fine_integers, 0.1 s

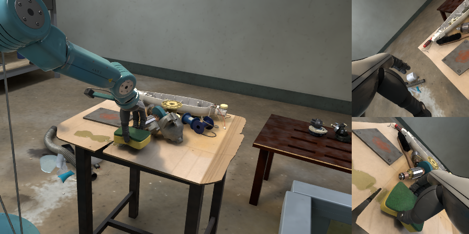R 282 -419 49, 1 0 -100, 100 -1 1, 42, tips 15 17 125, 21 74 126, 4 73 126. L 340 -65 211, 0 0 -100, -100 0 0, 96, tips 15 12 123, 21 -106 124, 4 -106 125. Camera -489 -828 479, 87 31 -39, 37 -93 8
28222,-41910,4891,22257,22091,30,4163,1481,1690,12534,2105,7367,12597,419,7338,12571,34019,-6528,21145,22223,-22206,-12,9600,1517,1195,12311,2121,-10563,12425,410,-10616,12530

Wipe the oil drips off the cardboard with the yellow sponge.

28163,-41692,4891,22159,22189,31,2617,1506,2428,12472,2103,6998,12553,422,6928,12504,34017,-6534,21142,22223,-22206,-10,9600,1517,1194,12311,2121,-10561,12426,410,-10614,12531
